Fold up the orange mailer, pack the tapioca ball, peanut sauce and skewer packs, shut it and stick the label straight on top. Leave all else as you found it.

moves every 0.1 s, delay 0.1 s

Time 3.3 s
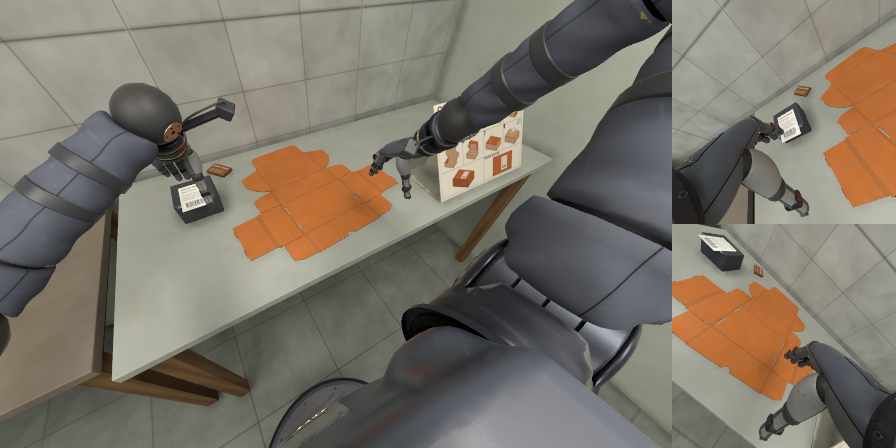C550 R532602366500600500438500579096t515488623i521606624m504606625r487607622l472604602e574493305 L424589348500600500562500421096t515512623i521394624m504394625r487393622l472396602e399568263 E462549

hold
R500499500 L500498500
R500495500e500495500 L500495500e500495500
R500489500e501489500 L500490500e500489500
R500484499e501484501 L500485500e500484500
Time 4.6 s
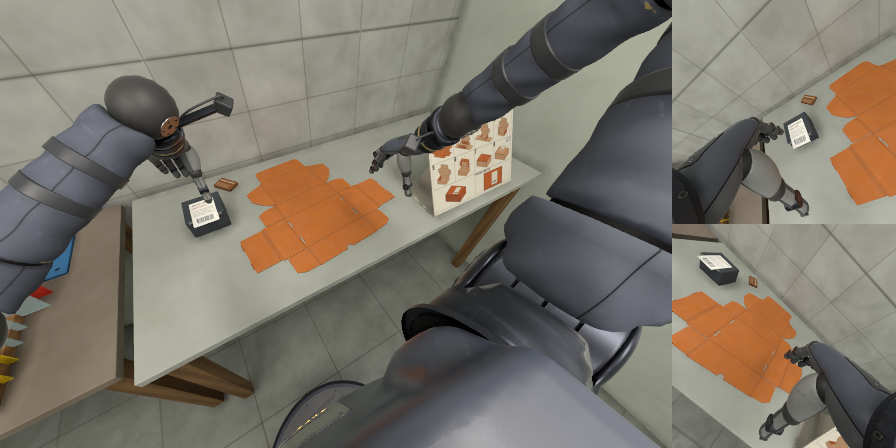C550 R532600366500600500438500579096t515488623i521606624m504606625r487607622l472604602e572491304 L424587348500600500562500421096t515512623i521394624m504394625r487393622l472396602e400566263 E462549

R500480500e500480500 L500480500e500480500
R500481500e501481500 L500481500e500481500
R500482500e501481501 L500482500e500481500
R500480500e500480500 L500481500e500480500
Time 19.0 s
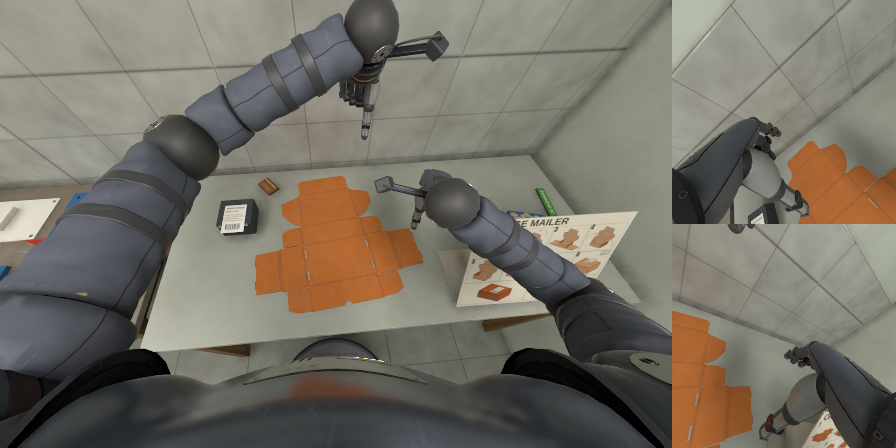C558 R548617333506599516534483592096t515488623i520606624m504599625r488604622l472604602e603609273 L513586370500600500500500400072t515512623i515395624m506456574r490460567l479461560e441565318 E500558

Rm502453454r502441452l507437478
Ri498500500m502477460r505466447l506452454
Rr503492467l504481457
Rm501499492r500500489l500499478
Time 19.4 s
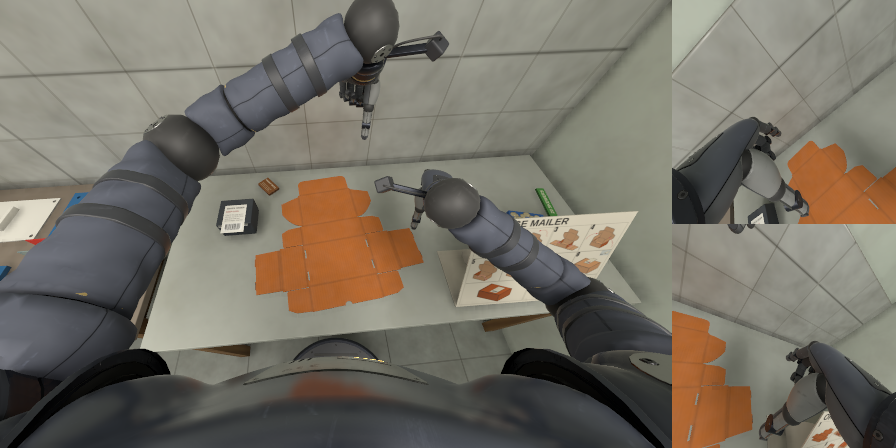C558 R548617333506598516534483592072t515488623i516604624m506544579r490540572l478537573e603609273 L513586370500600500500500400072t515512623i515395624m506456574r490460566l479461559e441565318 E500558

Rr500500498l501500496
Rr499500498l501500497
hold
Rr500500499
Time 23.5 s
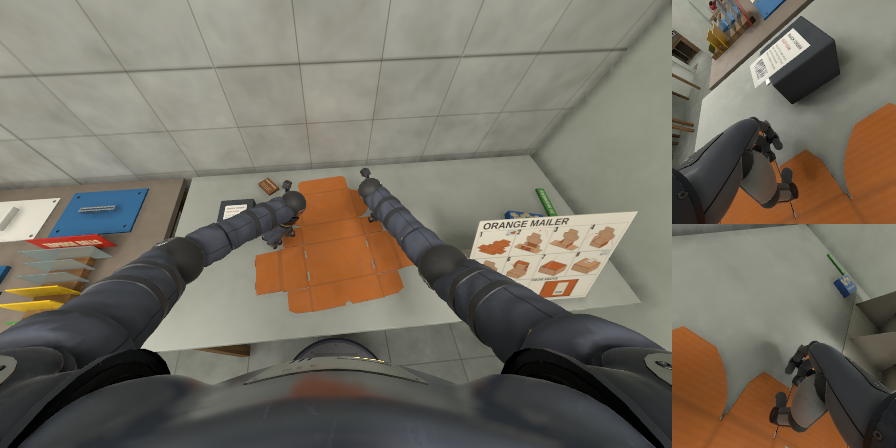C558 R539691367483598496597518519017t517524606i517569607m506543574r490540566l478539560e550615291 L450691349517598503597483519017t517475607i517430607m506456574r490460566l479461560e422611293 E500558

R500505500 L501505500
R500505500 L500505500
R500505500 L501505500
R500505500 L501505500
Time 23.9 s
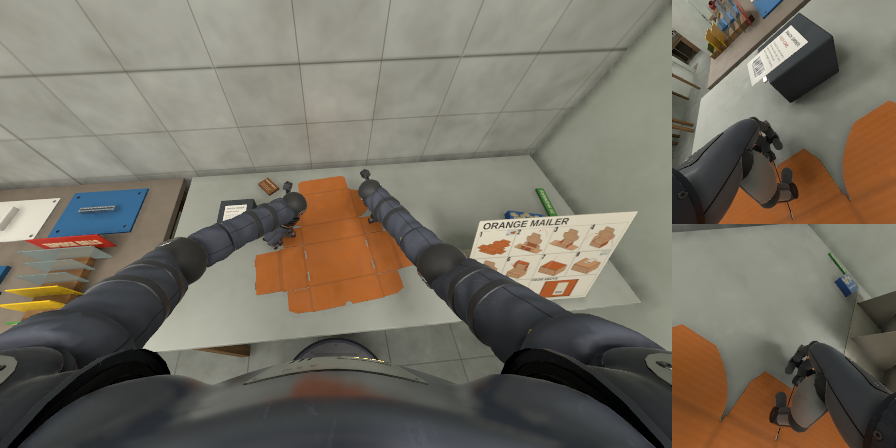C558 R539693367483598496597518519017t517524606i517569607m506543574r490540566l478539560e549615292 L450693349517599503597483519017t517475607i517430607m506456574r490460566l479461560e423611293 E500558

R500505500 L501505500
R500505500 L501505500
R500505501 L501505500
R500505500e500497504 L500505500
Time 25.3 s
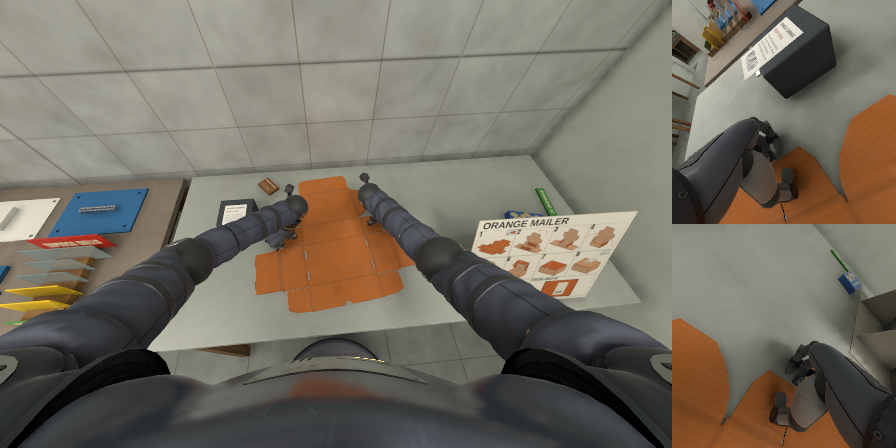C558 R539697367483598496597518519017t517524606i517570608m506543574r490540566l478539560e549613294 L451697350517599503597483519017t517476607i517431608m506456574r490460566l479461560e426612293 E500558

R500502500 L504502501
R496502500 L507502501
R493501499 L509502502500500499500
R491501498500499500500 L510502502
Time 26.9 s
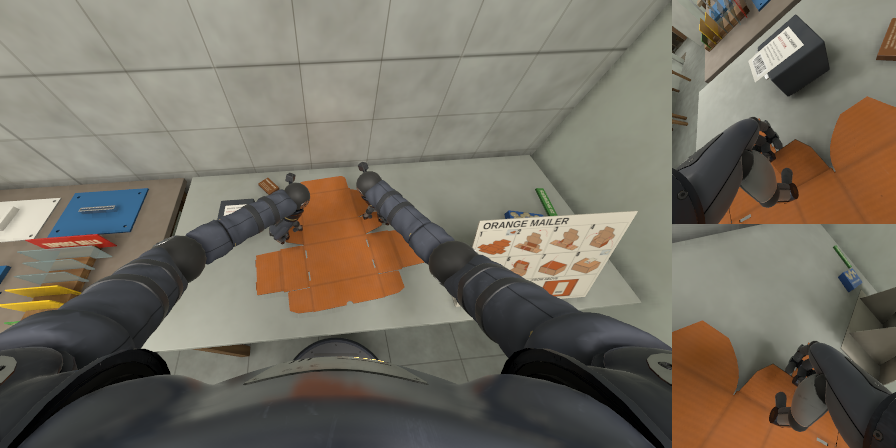C558 R532683366472596495594529518017t517524606i517569607m506543574r490540566l478539560e556615292 L459684351528596506594471519018t517476607i517430607m506456574r490460566l479461560e421610294 E500558

R482492497498499510500 L520491505502501490500
R480495497498500510500i500497501 L521494505502500490500
R480498497498500509500i499500502 L521497506502500490500i499501502e501500501
R480500498498500508500i499503503 L521500506501501491500
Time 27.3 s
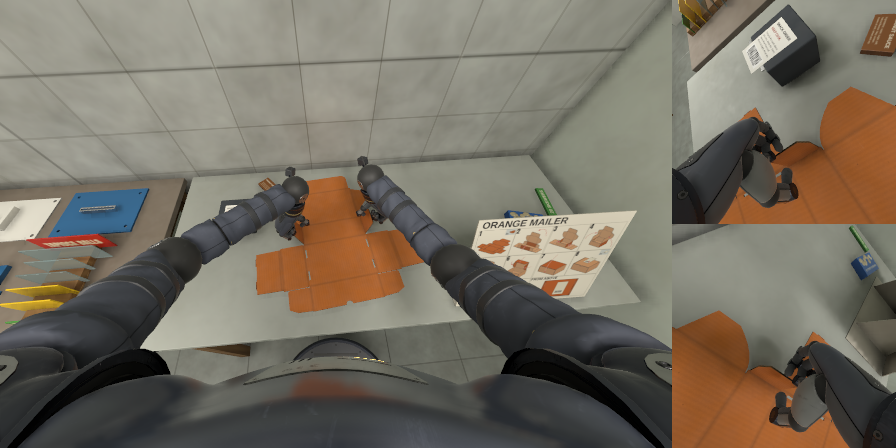C558 R524679364459591493589542518014t517524606i518563605m506543574r490540566l478539560e556616292 L467679353541591509589458518014t517475607i518437604m506456574r490460566l479461560e420610294 E500558

R480501498498500508500i498505503 L520501506501501492500i498496505
R481503497498499508500i498506503 L519501505501500492500i499497503
R481502496498499507500i499504501 L519501504501500492500i499497502
R481505495498500507500 L520505503502500493500
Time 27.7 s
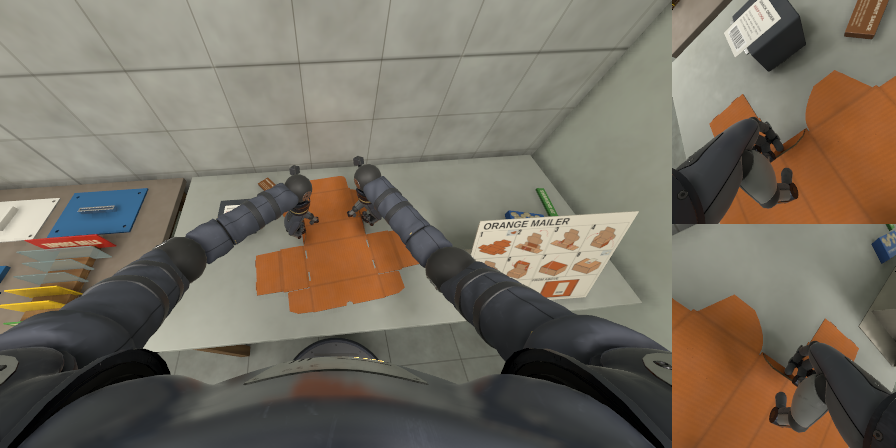C558 R515680362449586490584552517017t517524606i517569608m506543574r490540566l478539560e553616290 L476680354552585510583447517017t517476607i517432609m506456574r490460566l479461560e423611293 E500558

R481508496499500507500 L519509503502500493500i499498500
R484513497499500508500 L516513503502500492500
R487517498498500508500 L513516503502500492500i500499499
R491518498498500507500 L508518502501500494500i500500499
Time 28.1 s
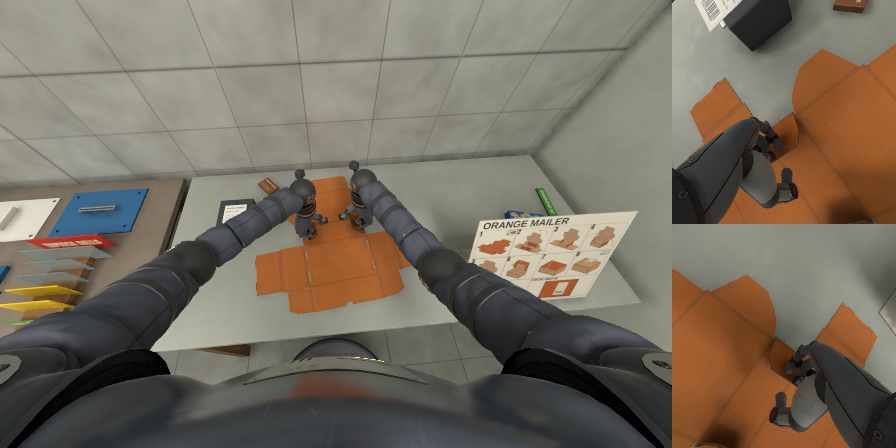C558 R507685361440579488577562516018t517524606i517570608m506543574r490540566l478539560e549617290 L484685356561578512577438515017t517476607i517430609m506456574r490460566l479461560e427614292 E500558

R495518499499500505500 L505518501501500495500i500500499
R498516499i500499500e499497503 L502515500
R500512500e501496504 L501513500
R500509500e501497503 L501510500
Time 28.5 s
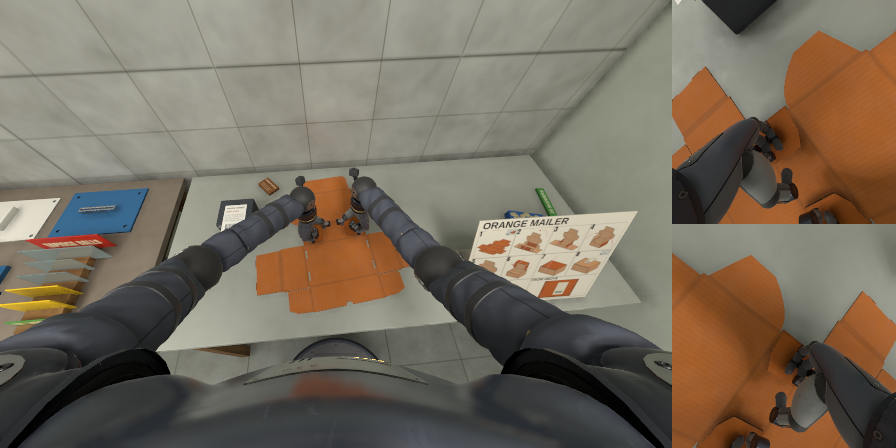C558 R506690361437576488575565515016t517524606i517567607m506543574r490540566l478539560e548615292 L485690357564576513574435515016t517476607i517433606m506456574r490460566l479461560e430615292 E500558

R499507500i499502501e501499501 L502507501
R500497501499500499500i499503501e505502499 L501498501499500501500i499495503
R503486501500500496500i499504501e508503498 L498487500498500504500
R513476503502500491500i499503501e513501499 L487476498498500508500i499496502
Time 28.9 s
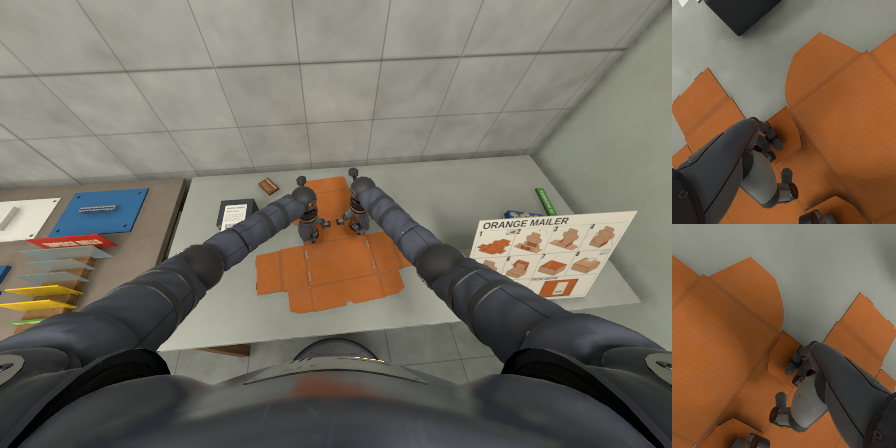C559 R507688360439579488577562515017t517524606i517569608m506543574r490540566l478539560e551615290 L485688356561578512577438516017t517476607i517430608m506456574r490460566l479461560e429614291 E500558

R523472503503500488500 L477471495498500512500
R533479505503500487500i500501500 L467479492497500513500i500500499e480490505
R539488506502500488500i500499499 L461488490497500513500i500502499e477491501
R538491497501500490500 L466491482497500510500
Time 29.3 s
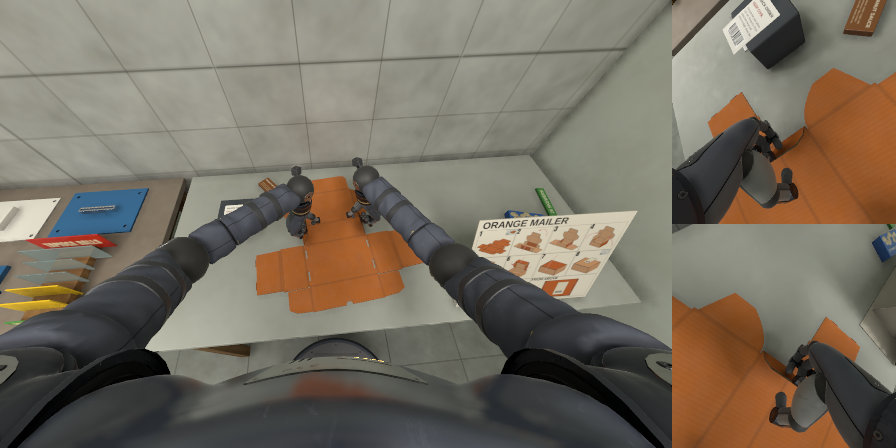C558 R521679363455589491587546518018t517524606i517571608m506543574r490540566l478539560e558615292 L470679353545589509587454518018t517476607i517429608m506456574r490460566l479461560e420610293 E500558

R535491486501500492500 L474492473498500508500
R537497478501500493500 L474497466499500508500
R541503478502500492500 L470502464499500508500
R543508481502500492500 L467508465498500507500
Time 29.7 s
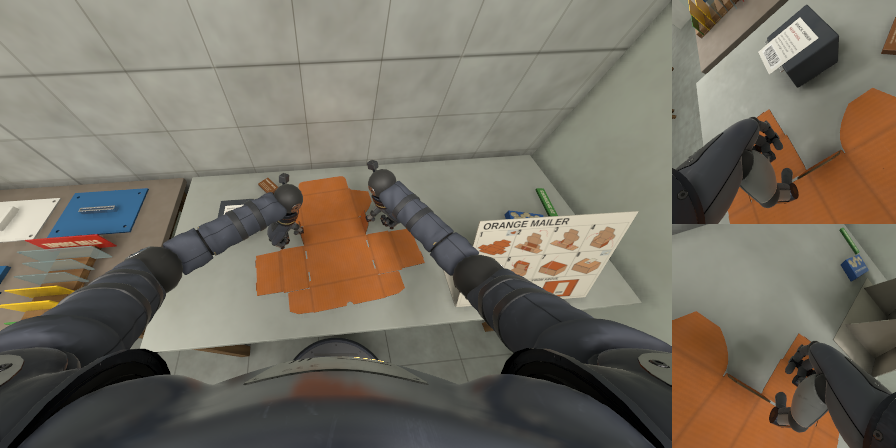C558 R538678355466594494592534518018t517524606i517570608m506543574r490540566l478539560e571619284 L457678339534594508592466518017t517476607i517430608m506456574r490460566l479461560e408611286 E500558

R544511484501500492500e531503482 L466512468497500507500e474499482
R544513484501500492500e530500483 L466513469498500508500
R543513484501500493500e526501481 L467512469498500508500
R539514485501500494500e518504480 L470514471498500507500
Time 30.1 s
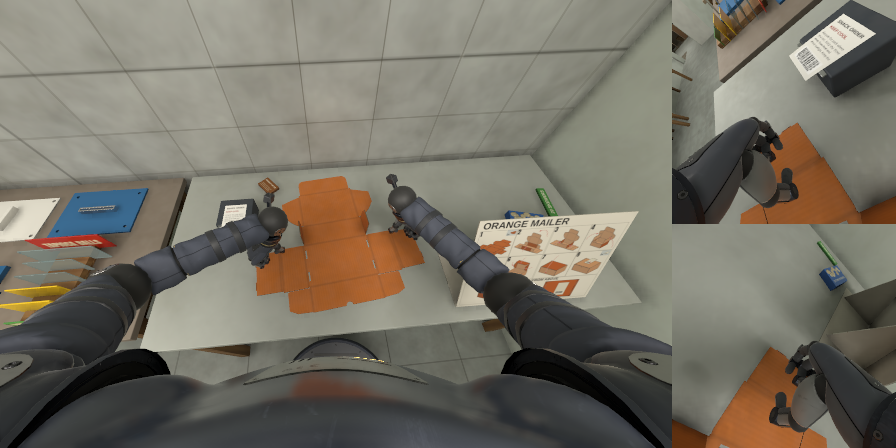C558 R558683348478597495595523519018t517524606i517570608m506543574r490540566l478539560e584620275 L442683325523597505595477519017t517476607i517430608m506456574r490460566l479461560e397611277 E500558

R533517488501500494500 L474518476499500505500
R523523495 L481523486499500503500
R513525500 L488525494
R505517501 L495516499
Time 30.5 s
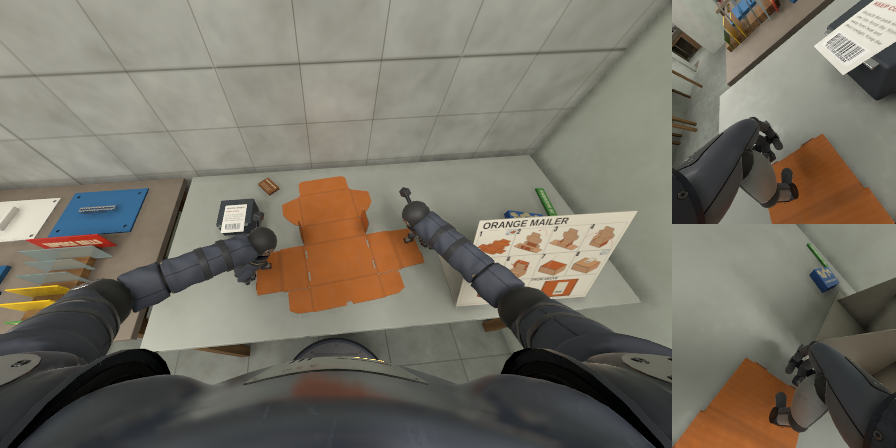C558 R569692345483598496597518519018t517524606i517570608m506543574r490540566l478539560e587621271 L433693318518598503596482520017t517476607i517430608m506456574r490460566l479461560e394612272 E500558

L499505500
hold
hold
L500500500
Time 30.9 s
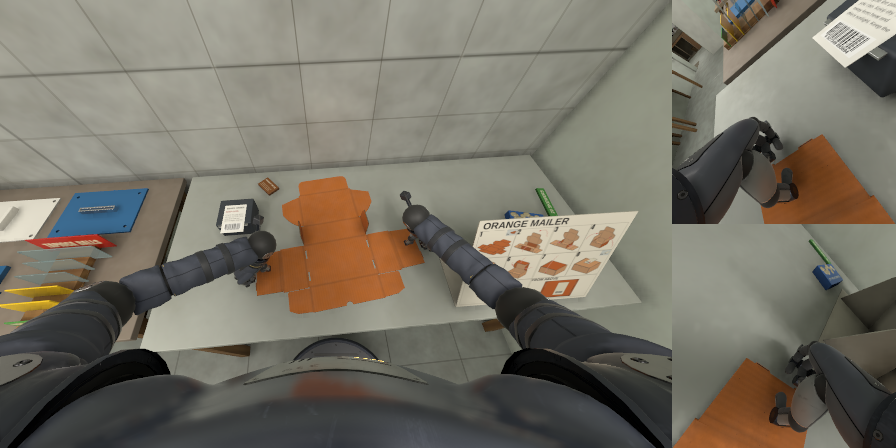C558 R569694345483598496597518519018t517524606i517570608m506543574r490540566l478539560e586621271 L432694318518598503596482520017t517476607i517430608m506456574r490460566l479461560e394612272 E500558

hold
R500503500 L501503500
R500506499 L502506499
R500508499 L503508499
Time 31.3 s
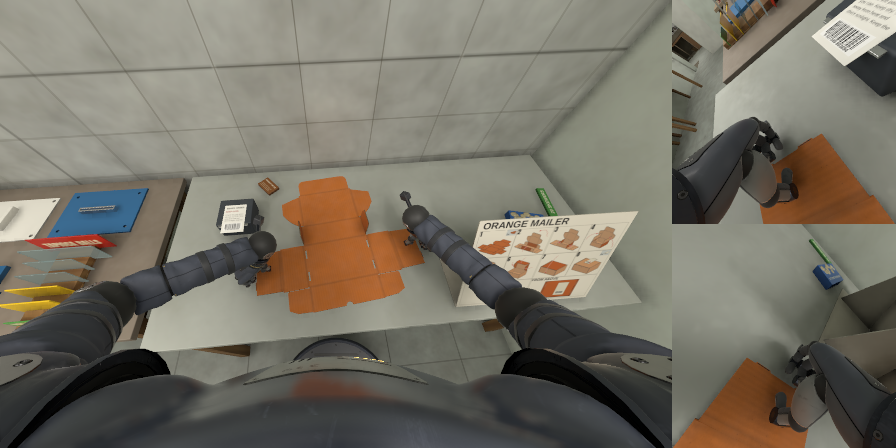C558 R569695345483598496597518519018t517524606i517570607m506543574r490540566l478539560e586622271 L433695318518598503596482520017t517476607i517430608m506456574r490460566l479461560e395613272 E500558

R500507499 L503507500
R497504499 L505504501
R493502499 L508503501
R490502498500500500500i500500501 L510503502
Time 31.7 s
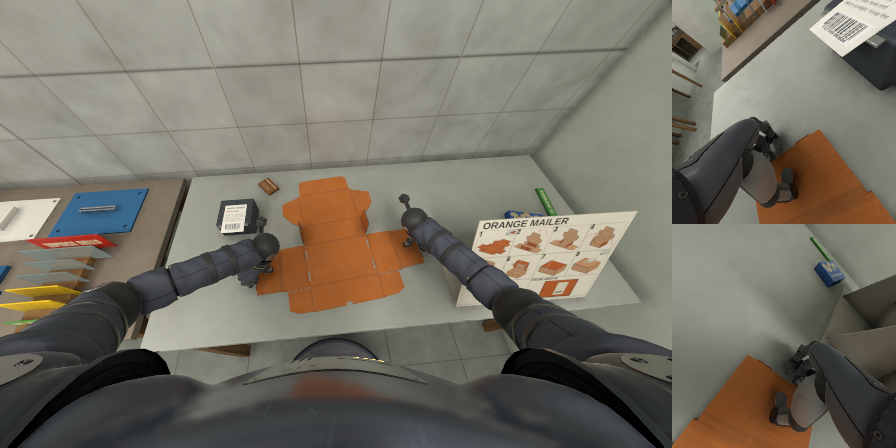C558 R568697345483598497597517519018t517524606i517570607m506543574r490540566l478539560e585622271 L435697318517598503596483520017t517476607i517430607m506456574r490460566l479461560e397614273 E500558

R491501498 L510502502i500500501
R494498499 L507498501
R495494499 L506495501i500502501
R496491499500500500500i500497500 L505492501500500500500
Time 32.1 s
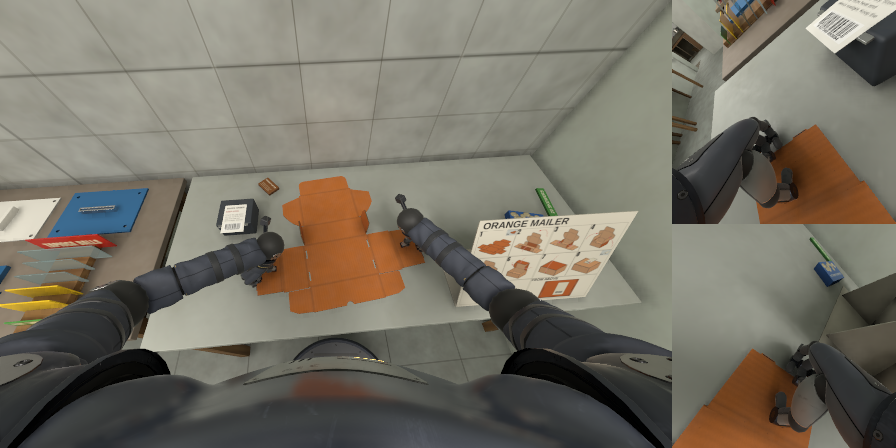C558 R566695344484599497597517519019t517524606i517573609m506543574r490540566l478539560e584623270 L437696318517599503597483520019t517476607i516427609m506456574r490460566l479461560e398615273 E500558

R496489499501500499500i501495499 L505489501500500501500i500505499
R495488499i501494498 L505487501i501507498e499496505
R494486499i501492498 L506485501e498495505
R492484499499499502500i501492497 L508484501501501498500i501509497e497495503
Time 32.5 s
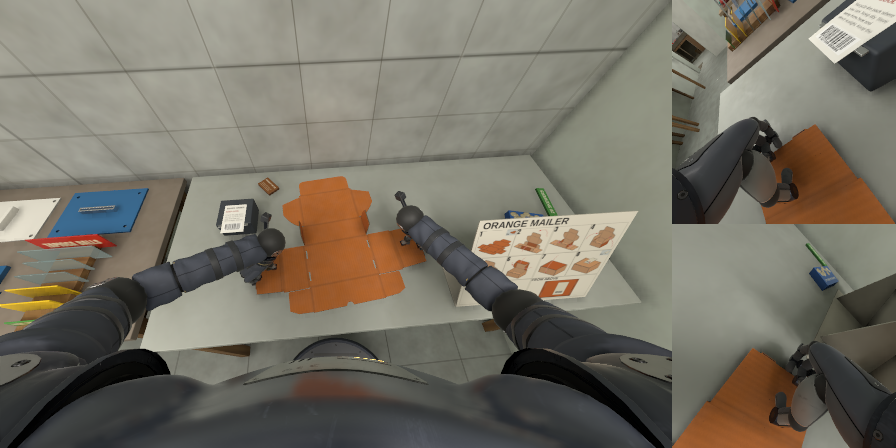C558 R565690344485599498597515519020t517524606i517574609m506543574r490540566l478539560e585622270 L438690318515599503597484520020t517476607i516426609m506456574r490460566l479461560e398613274 E500558

R490483499499499504500i501491497 L510483502501501496500
R487483498499500506500i501490497e505497502 L513483503501500494500i501510497
R485484497498500507500i501490497 L516484503501500492500i501510497
R482487497498499509500 L519486504502500491500i502510497
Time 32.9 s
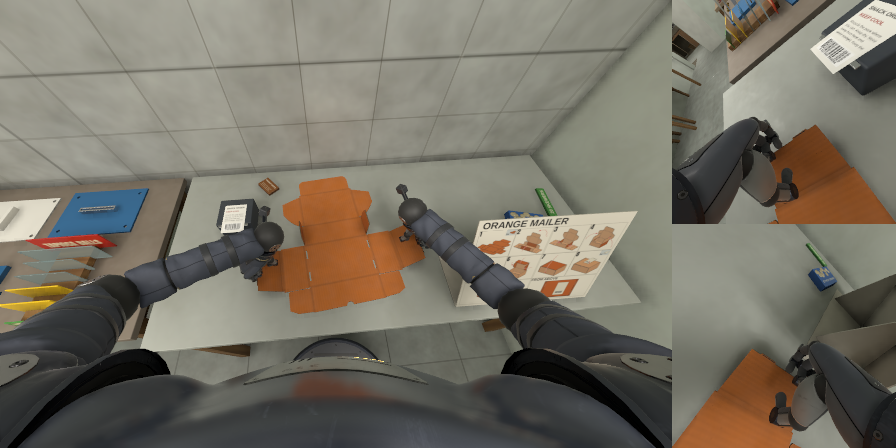C558 R561682343478598496596522519018t517524606i517570607m506543574r490540566l478539560e588621271 L442683319522597505595477520018t517476607i517428607m506456574r490460566l479461560e395611275 E500558

R478490497498499510500 L522489505502501490500
R476493496497499509500 L524493505501501491500i501507499
R476496497497499508500 L524496506501500492500i500503501
R476498497498500507500i499500503 L523498507501500492500i499500503
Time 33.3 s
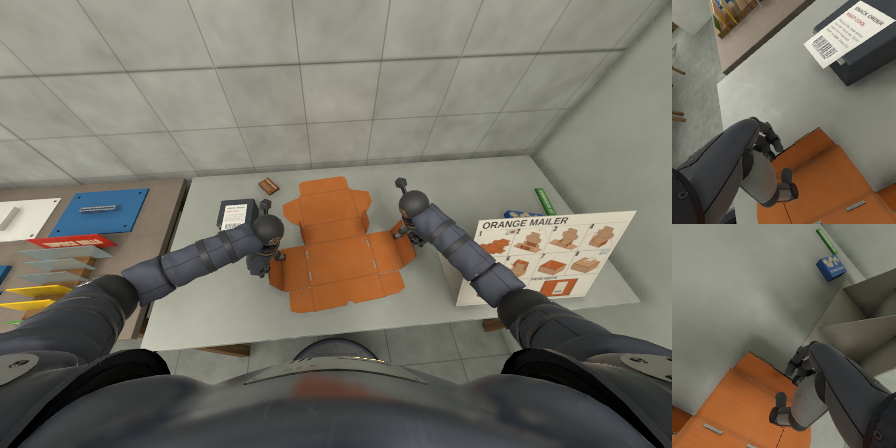C558 R552678342466594494592534519014t517524606i518563604m506543574r490540566l478539560e586622271 L451678321534594507592466519013t517475607i519438603m506456574r490460566l479461560e396612275 E500558

R476500496498500507500i499503503 L523499506501501492500i499497504
R476502496498499508500i498505504 L523501505501501493500i498495505
R477504496498499508500i498506504 L523503505501500493500i499496503
R479507495498500507500i498506503 L522506505501500493500i499496502e508504502
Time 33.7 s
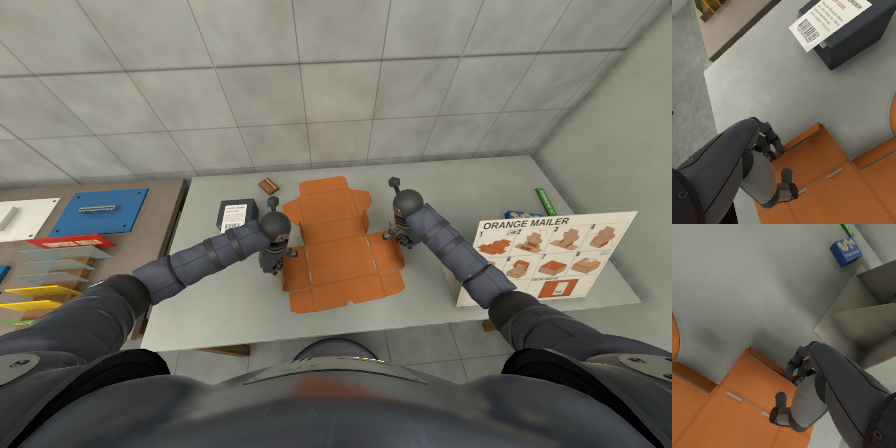C558 R542678339457590491588544518016t517524606i517567608m506543574r490540566l478539560e583624270 L461678323544590509588456518016t517476607i517433608m506456574r490460566l479461560e401614276 E500558

R480509495499500507500i499504502 L520509504502500493500i499497501e507503501
R481512496499500508500i499503501 L519511503502500492500
R485511497498500507500 L514510502501500493500i500499500
R504498501500500500500 L496498499500500500500i500499499
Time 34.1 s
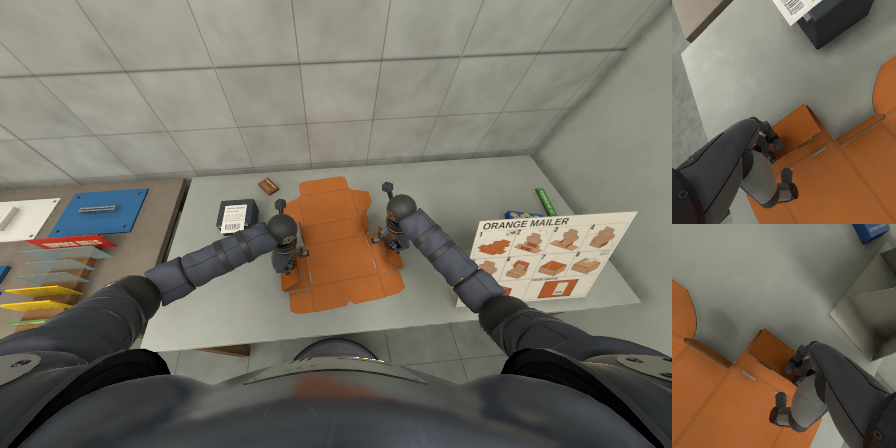C558 R534682338447584489583554516018t517524606i517571609m506543574r490540566l478539560e579626268 L469682325553584510582446517017t517476607i517430609m506456574r490460566l479461560e403616275 E500558

R523484505502500492500i500500499 L477485496499500508500
R533484507502500489500e518491506 L467485494498500511500i500500499
R534493507502500490500 L465493493498500510500
R534501507502500492500i500499499 L466501493498500508500
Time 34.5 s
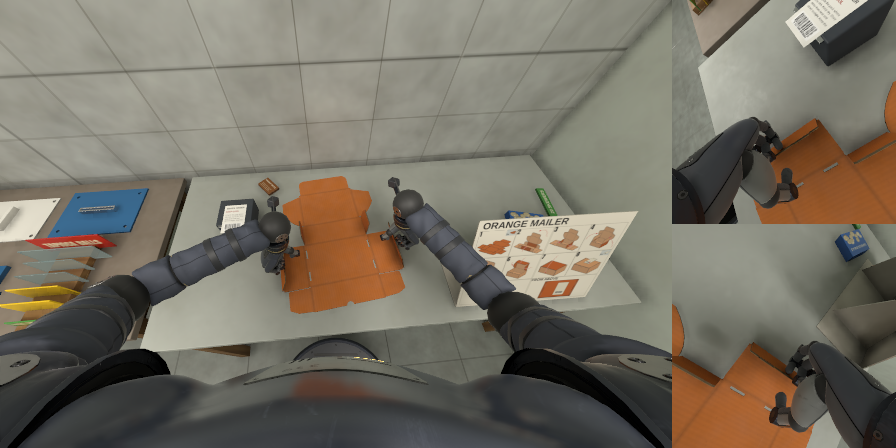C558 R546677340459591492589542518018t517524606i517571608m506543574r490540566l478539560e585623270 L456677322541591508589458518018t517476607i517430608m506456574r490460566l479461560e397613274 E500558

R532504505501500493500 L468503493498500507500i500501500e484490495
R525493500501500494500 L477494490499500506500
R517482492501500494500i500499500 L488483486499500505500
R509486475501500495500 L501486474499500505500
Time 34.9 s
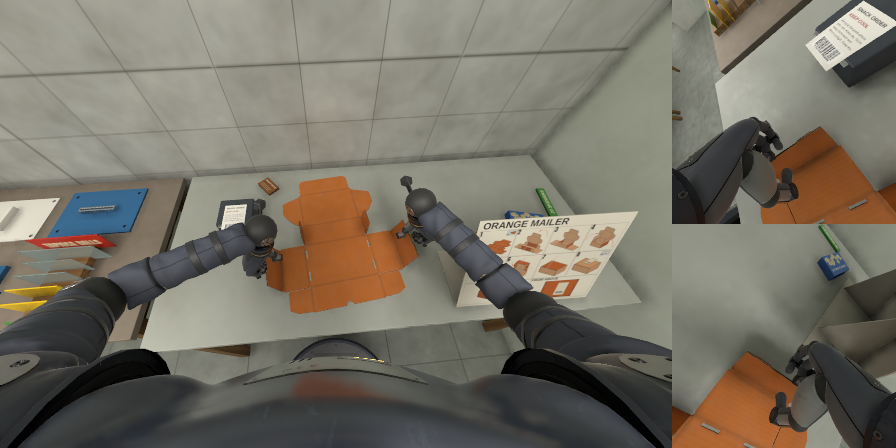C558 R558674340468594494593533519018t517524606i517570607m506543574r490540566l478539560e591620268 L446674317533594507592466519017t517476607i517430608m506456574r490460566l479461560e391609272 E500558

R504497460501500495500 L512496462499500506500
R500504454501500494500e515503471 L518503457499500506500
R496508455501500494500 L521508460499500506500
R489516462501500494500 L526516469498500506500
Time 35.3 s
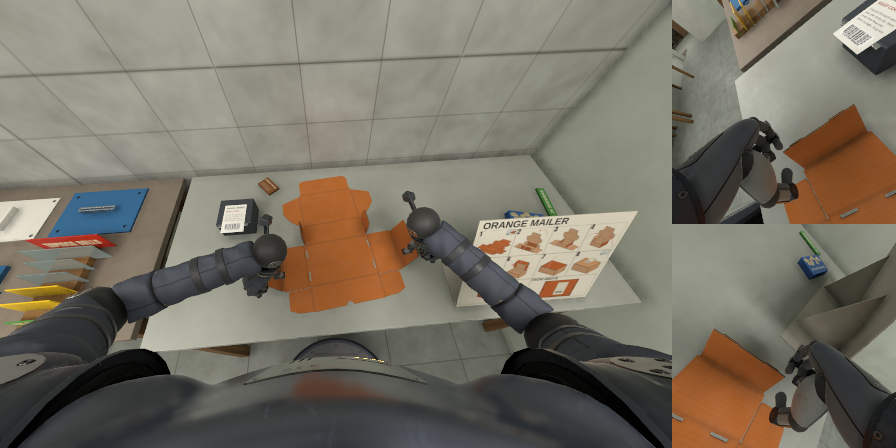C558 R558675322476597496595524519017t517524606i517569608m506543574r490540566l478539560e596622257 L452675301525597505595475519017t517476607i517430608m506456574r490460566l479461560e395615269 E500558

R482524470501500494500 L529524479498500506500
R482529480500500496500 L524529489499500505500
R486531490500500497500 L516531496499500503500
R492530498 L507529502
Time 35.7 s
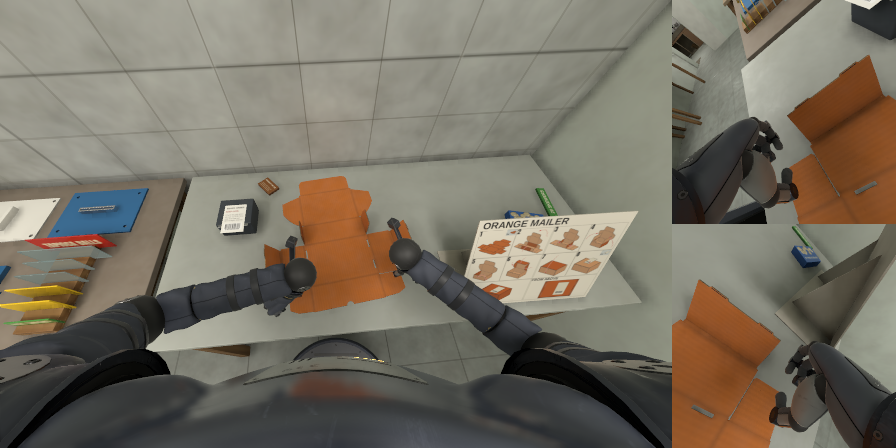C558 R552687312483598497597517520017t517524606i517569608m506543574r490540566l478539560e591626251 L462687294517598503596482519017t517476607i517430608m506456574r490460566l479461560e407623268 E500558

R497526503e492503503 L501526504
R499515503 L499515503
L500505501
R500500500
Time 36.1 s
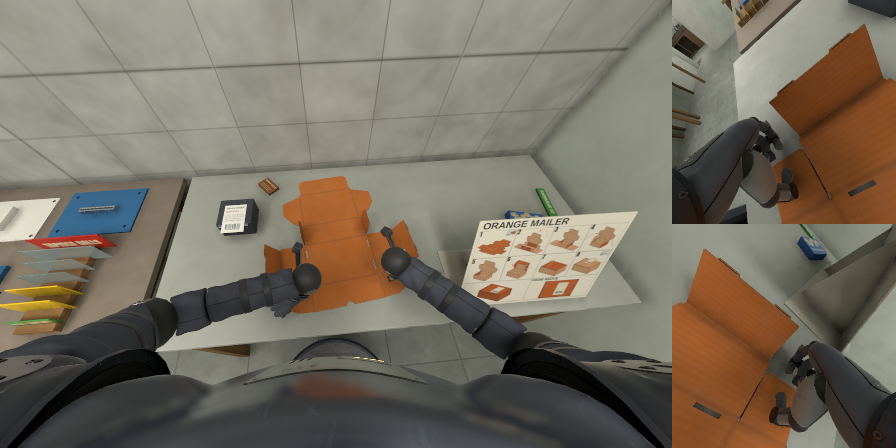C558 R551694313483599497597517520017t517524606i517569608m506543574r490540566l478539560e589627252 L463694295517598503597482519017t517476607i517430608m506456574r490460566l479461560e410624267 E500558

hold
hold
R500503501 L501503501
R500506501 L502506501
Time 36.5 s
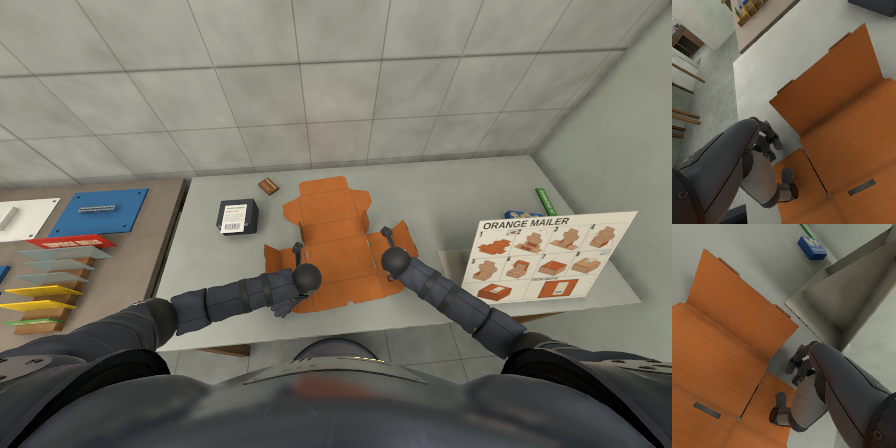C558 R551694313483599497597517520017t517524606i517569608m506543574r490540566l478539560e588627252 L463695295517598503596482519017t517476607i517430608m506456574r490460566l479461560e410624267 E500558

R500507501 L503507500
R500507500 L503507500
R496504499 L505504501
R493502498 L508502502
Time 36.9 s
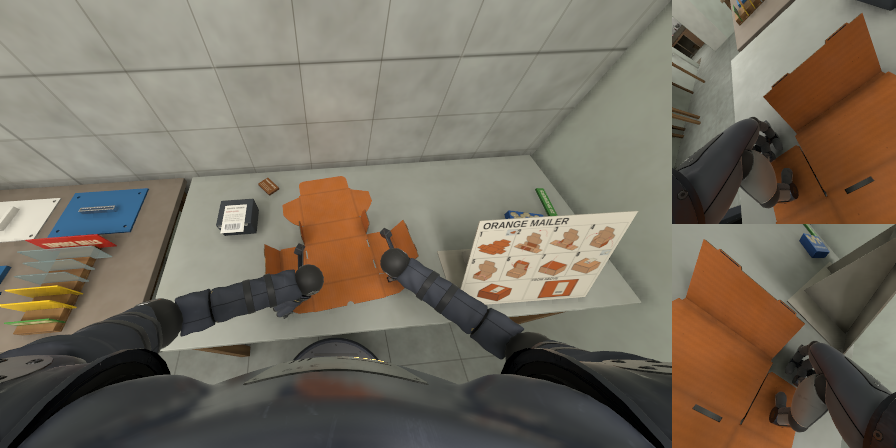C558 R551697313483599497597517520017t517524606i517569607m506543574r490540566l478539560e587628252 L464697296517598503597483519017t517476607i517430607m506456574r490460566l479461560e412625268 E500558

R492502499 L509502502
R493501499 L508502502
R495498499i500500501 L505499502
R496495499 L504495501i500501502
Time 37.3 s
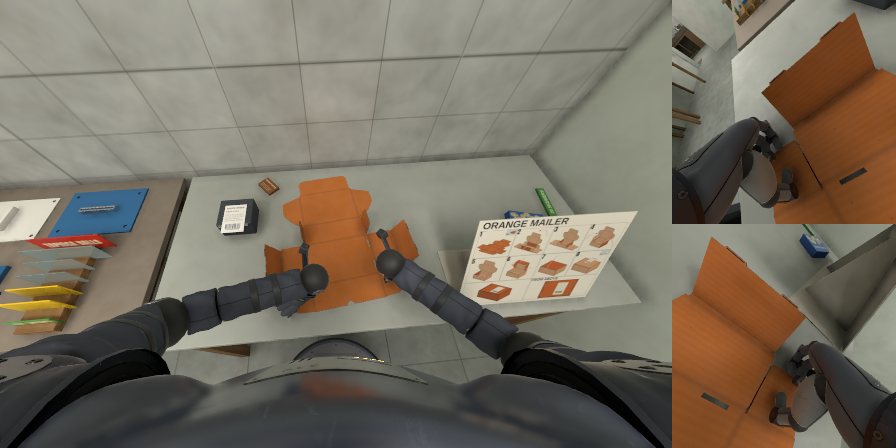C558 R548696313484599497597516520018t517524606i517572608m506543574r490540566l478539560e586629252 L467696296517599503597483519018t517476607i517428608m506456574r490460566l479461560e414626268 E500558

R497492499 L503492501i500503501
R497490499i500496499 L502490501
R497488499500500502500 L503488501501500499500i501505499
R496486499500500503500i501495499 L504486501501500498500i501506498
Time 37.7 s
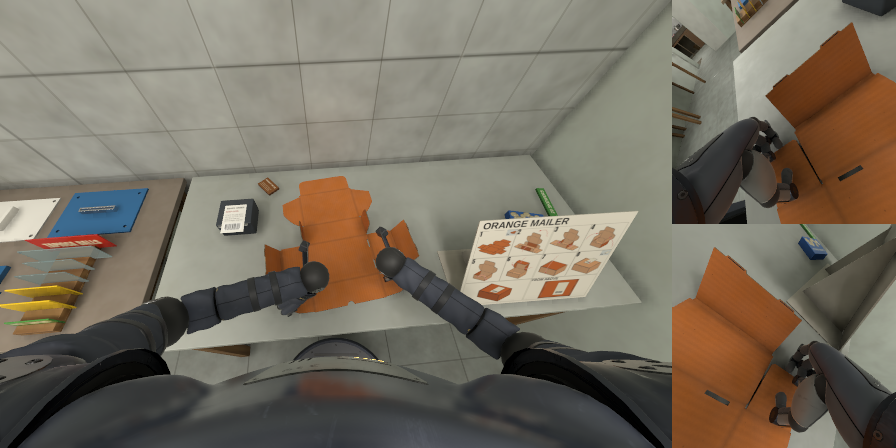C558 R548692313483598497596518519019t517524606i516573609m506543574r490540566l478539560e587628252 L467692296518598504596482519019t517476607i516427610m506456574r490460566l479461560e414625268 E500558

R494485498499500504500i501494498 L506485501501500496500i501507497
R492484498498500506500e505497501 L508484502501500493500i501507497
R489484498498500508500i501493498e505497501 L511484502501500491500i501507497
R486486497498500509500 L514485503502500491500i501507498
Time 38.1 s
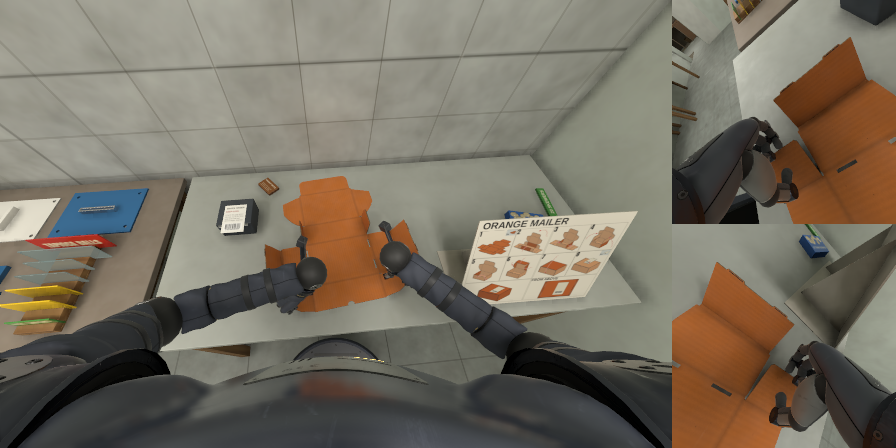C558 R545685312475597495595525519018t517524606i517571608m506543574r490540566l478539560e589627252 L470686297526597505595474519018t517476607i517429607m506456574r490460566l479461560e411624268 E500558

R484489497498499510500i501494499 L517488504502500490500
R481492496498499510500 L519491504502500490500e499500502
R479495496498499510500 L520495505502500490500
R479497497497500510500i500499502 L520497506502500490500i499500503
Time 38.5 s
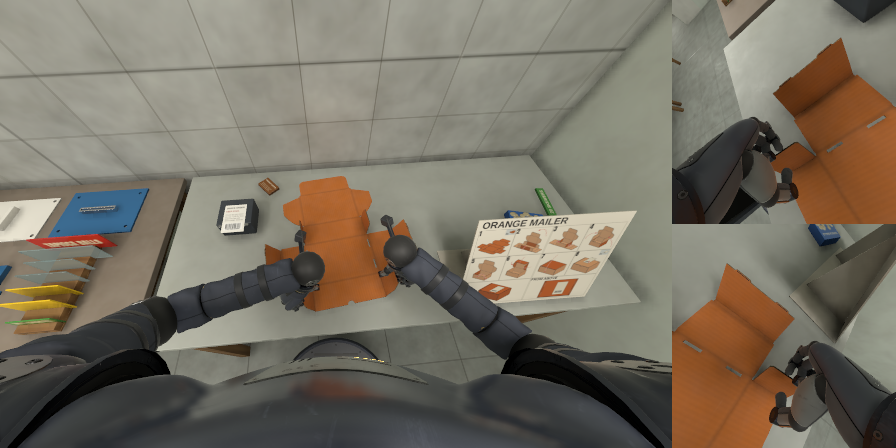C558 R538680311462592493590538519015t517524606i518564604m506543574r490540566l478539560e588628251 L477680298538592508590461519014t517476607i518437603m506456574r490460566l479461560e410624269 E500558

R479499497497500509500i499502504 L520499506501500491500i499497505
R480501497498499508500i499504504 L520500505501501492500i499496504e509505495
R482500497499500507500i499504502 L519499504502501493500i499497502e511508489
R482501495498500507500 L519501503502500493500i499497501e513510486
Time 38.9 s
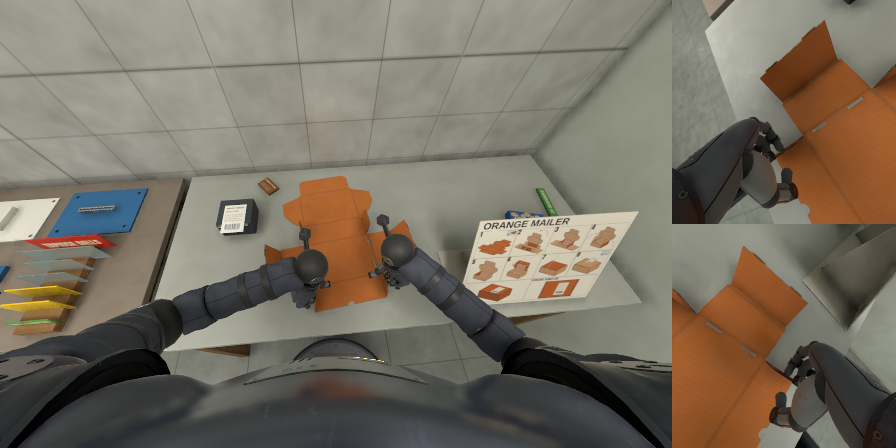C559 R529679309451587491585549517016t517524606i517567608m506543574r490540566l478539560e585629249 L486680300549587510585450517016t517476607i517432609m506456574r490460566l479461560e414626265 E500558

R481505495498500507500i499503501 L518505503501500493500e514510485
R481509496499500507500 L519509504501500493500e515510484
R483513497499500508500 L516513504502500492500i500500499e512510482
R487516497498500508500i500500499 L513516503502500492500i500500499e508509480
